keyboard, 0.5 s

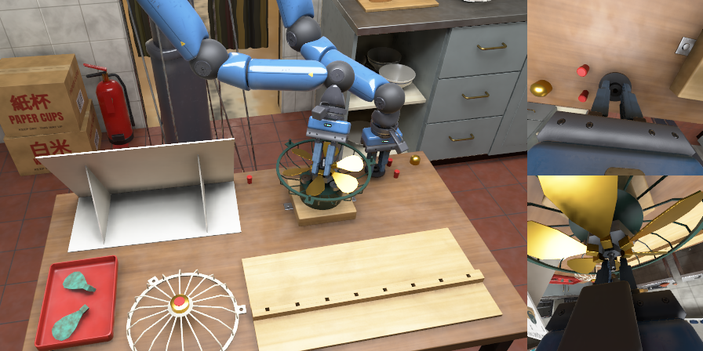R 132 759 870, -17 81 -55, 95 -2 -32, 19. L 305 872 1011, -1 100 0, -99 -1 -16, 22. Base. Camera 901, -1 67 75, 100 1 0

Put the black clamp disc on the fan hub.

R> a47 r33 s47 i3 e14 l12 z37 L> x22
